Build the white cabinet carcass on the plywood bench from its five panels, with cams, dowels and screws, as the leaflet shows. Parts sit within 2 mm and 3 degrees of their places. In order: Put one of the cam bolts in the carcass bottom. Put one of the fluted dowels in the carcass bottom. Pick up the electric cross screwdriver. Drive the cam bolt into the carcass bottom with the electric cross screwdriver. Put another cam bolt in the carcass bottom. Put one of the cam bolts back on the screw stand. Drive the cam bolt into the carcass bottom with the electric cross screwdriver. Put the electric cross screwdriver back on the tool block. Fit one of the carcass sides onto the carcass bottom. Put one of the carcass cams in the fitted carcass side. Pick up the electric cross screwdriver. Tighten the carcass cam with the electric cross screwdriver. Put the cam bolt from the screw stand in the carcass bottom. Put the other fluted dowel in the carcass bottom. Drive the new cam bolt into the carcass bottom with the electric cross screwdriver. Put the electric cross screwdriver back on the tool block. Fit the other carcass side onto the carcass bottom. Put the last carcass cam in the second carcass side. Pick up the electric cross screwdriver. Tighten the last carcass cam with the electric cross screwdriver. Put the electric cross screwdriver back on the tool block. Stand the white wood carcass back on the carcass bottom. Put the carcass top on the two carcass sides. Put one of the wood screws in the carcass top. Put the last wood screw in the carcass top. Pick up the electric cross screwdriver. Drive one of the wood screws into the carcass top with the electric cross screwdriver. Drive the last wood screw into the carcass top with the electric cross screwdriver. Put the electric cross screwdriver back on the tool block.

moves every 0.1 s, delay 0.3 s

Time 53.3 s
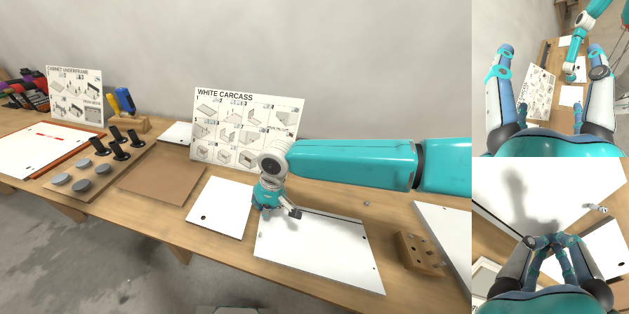C541 R522610310500600500402500522003t500494623i508500623m500510623r492500623e574526270 L456470320588547506525465410126t500573623i573500623m500427623r427500623e379492271 E502542

Ri489502494m501486492r511502494
R500504499i489502494r511502494
R500503499i489502494r511502494
Ri489502494r510502494
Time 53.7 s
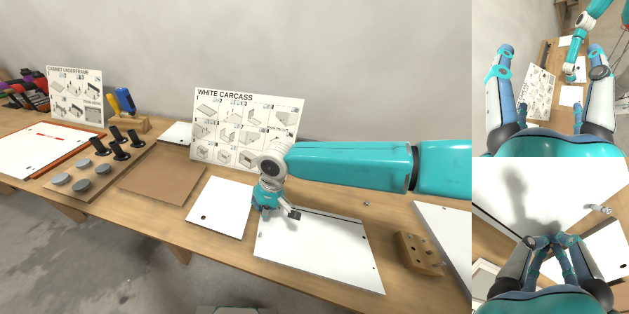C541 R522612310500600500402500522003t500494623i508500623m500510623r493500623e573526270 L456470320588547507525465410126t500573623i573500623m500427623r427500623e379493271 E502542

Rt500511493i485502492m501483490r514502492
R500505499t500519487i475501482m501472480r525501482
R500507498t500526479i466501470m501464468r533501471
R500508498i465501469m501464467r532501471
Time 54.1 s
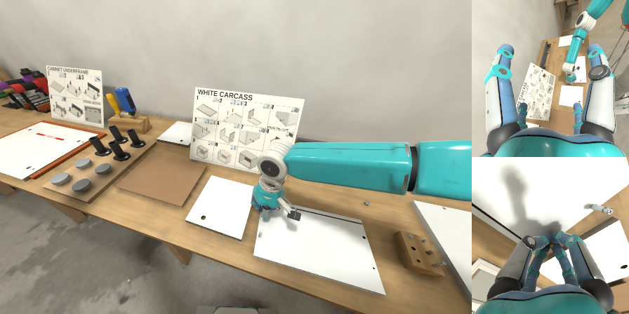C541 R522612310500600500402500522003t500494623i509500623m500510623r493500623e573526270 L456470320588547507525465410126t500573623i573500623m500427623r427500623e379493271 E502542

R500510498i466501469r531501472
Rt500524481i466501470m501464468r531501473
Rt500524481m500464469r532500471
R499506498
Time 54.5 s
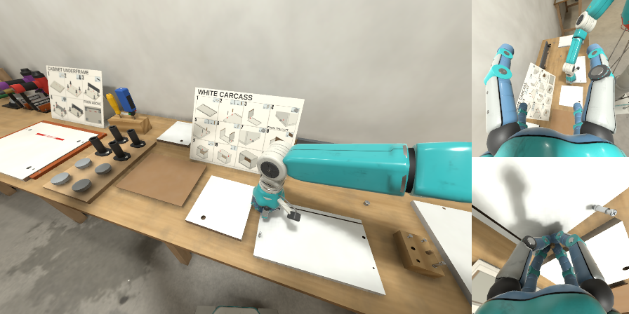C541 R523613311500600500402500522001t500496622i508500622m500510623r495500622e572526270 L456470320588547507525465410126t500573623i573500623m500427623r427500623e379493272 E502542

R499506498499500499500
Rt500525480r532500470
hold
hold
R499503498
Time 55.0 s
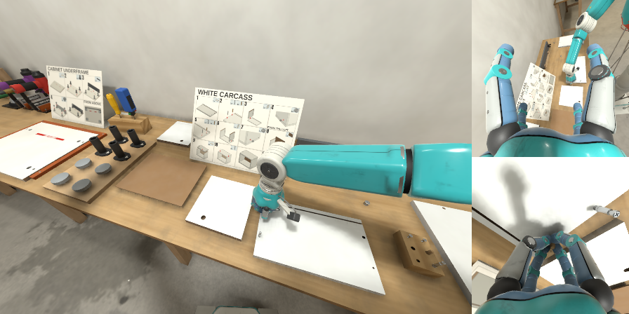C541 R523614311500600500402500522001t500495622i508500622m500510623r495500622e571526270 L456470320588547507525465410126t500573623i573500623m500427623r427500623e379493272 E502542

R499500498
R499500498
R499500498
hold
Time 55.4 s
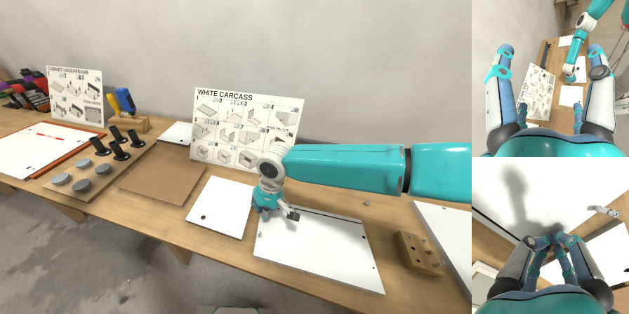C541 R523614311501600500402501522001t500496622i508500622m500510623r494500622e571526270 L456470320588547507525465410126t500573623i573500623m500427623r427500623e379493271 E502542

Rm500464468
Rt500519486i473500479m500470478r526500479
Rt500507496i490500494m500489494r510500494
Rt500499500i501500500m500501500r499500500
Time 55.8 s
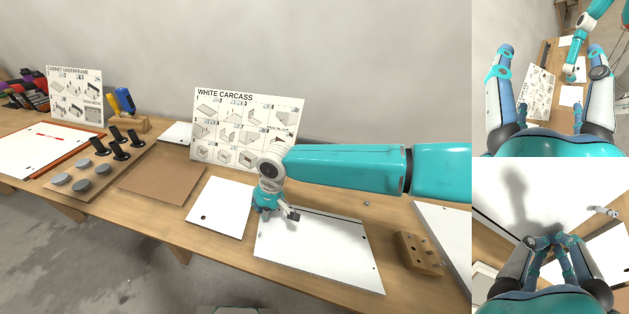C541 R523614310501600500402501522001t500496622i508500622m500510623r494500622e572526269 L456470320588547506525465410126t500573623i573500623m500427623r427500623e379492271 E502542

Rt500498500i502500500m500502500r499500500
Rt500496500i503500500m500502500r497500500
Rt500496500i503500500m500503500r496500500
Rt500486500i512500500m500510499r488500500
Rt500485500i513500500m500508499r487500500
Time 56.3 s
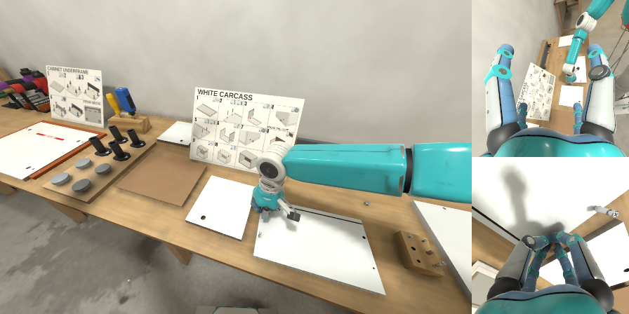C541 R523614310501600500402501522006t500494623i510500623m500513624r492500622e572526269 L456470320588547506525465410126t500573623i573500623m500427623r427500623e379492271 E502542

Rt500485500i513500500m500504500r491500501
Rt500490500i505500501r497500501
Rt500497501i499500501r499500501
Rt500509498i488500496m500488495r510500496
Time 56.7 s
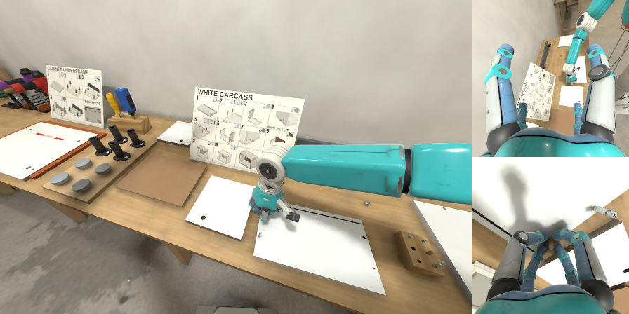C541 R522614310501600500402501522023t500483622i518500622m500519623r484500622e572526269 L456470320588547506525465410126t500573623i573500623m500427623r427500623e379492271 E502542

Rt500521492i475500487m500475485r524500486
Rt500527484i467500476m500466474r533500475
Rt500519489i477500484m500476482r523500483
Rt500489507i513500508m500516508r485500508
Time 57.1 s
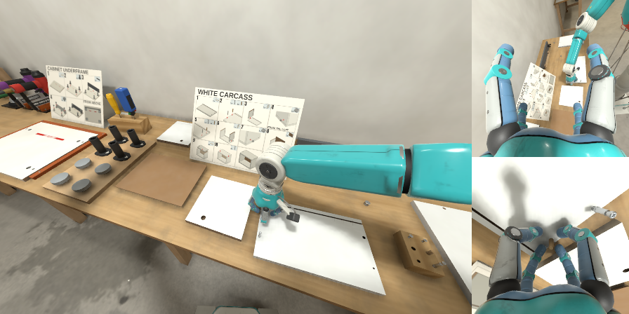C541 R522614310501600500402501522028t500477622i520500622m500518623r482500622e572526269 L456470320588547506525465410126t500573623i573500623m500427623r427500623e379492271 E502542

Rt500487507i516500509m500520509r481500509
R500497499t500486507i518500508m500523509r479500508
R500496499t500495502i508500503m500509503r491500503
R501495500t500500499i503500501m500499500
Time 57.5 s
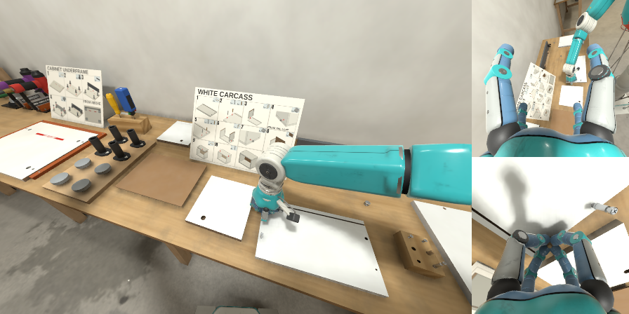C541 R522614310501600499402501522004t500489618i509500617m500506617r493500617e571526269 L456470320588547506525465410126t500573623i573500623m500427623r427500623e379492271 E502542

R500494500t500503498i499500499m500495498r502500499
R500494499i497500499r504500499
Rt500501500i497500499
hold
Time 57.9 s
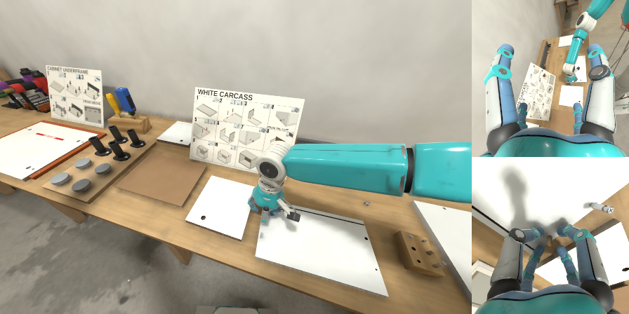C541 R522613310501600499402501522033t500478624i523500625m500524625r476500625e572526269 L456470320588547506525465410126t500573623i573500623m500427623r427500623e379492271 E502542

hold
hold
R500491500e506496504
R500482500e511493506
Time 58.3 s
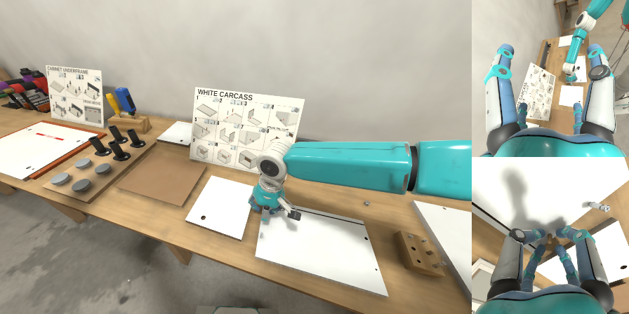C541 R522612310501600500402501522027t500480623i520500624m500520623r480500624e573526270 L456470320588547506525465410126t500573623i573500623m500427623r427500623e379492271 E502542

R500471500e515491507
R500465499e517489507
R500469499
R499478499
R499488499
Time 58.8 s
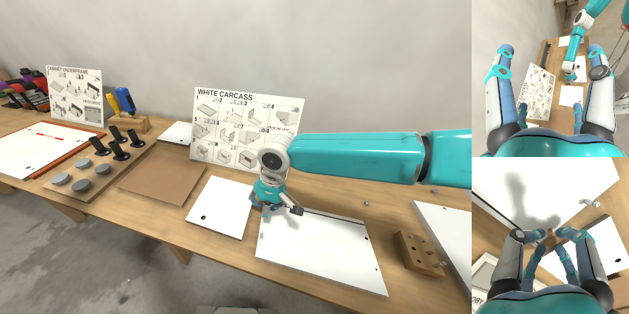C541 R523605310501600500402501522027t500480623i520500624m500520623r480500624e577523272 L456470320588547506525465410126t500573623i573500623m500427623r427500623e379492271 E502542

hold
hold
hold
B496500500
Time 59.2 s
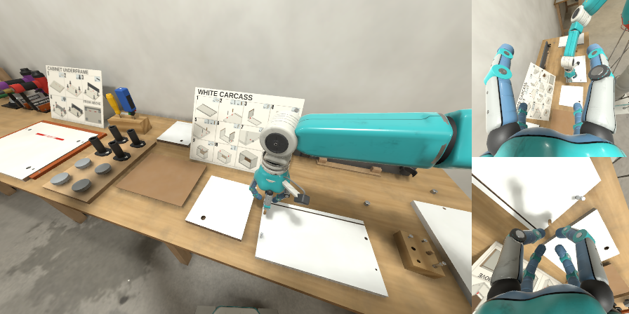C541 R522595310501600500402501522027t500480623i520500624m500520623r480500624e581520274 L456470320588547506525465410126t500573623i573500623m500427623r427500623e379493271 E502542

B483500500
B469500500
B460501495
B460501494
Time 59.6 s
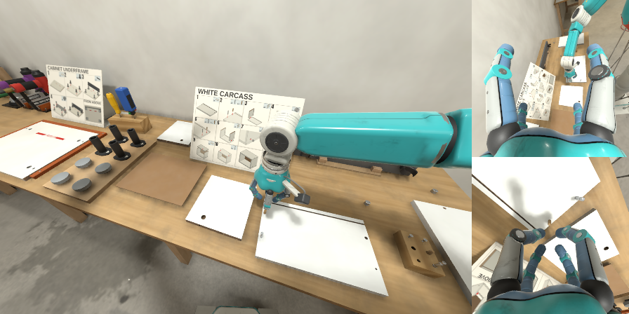C542 R522595310501600499402501522027t500480623i520500624m500520623r480500624e582520274 L456470320588547506525464410126t500573623i573500623m500427623r427500623e379492271 E502542

B469501495
B484501495
B495501500
B499501509
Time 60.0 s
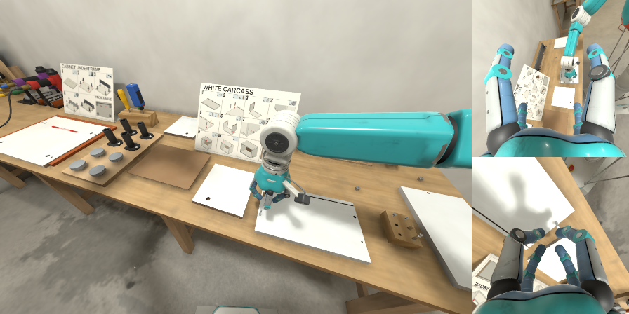C541 R522595310501600500402501522027t500480623i520500624m500520623r480500624e581521278 L456469320588547507525465410126t500573623i573500623m500427623r427500623e379493274 E502542

B499501520
B499502531
L498497494 B500503539
R499499500 B500504548
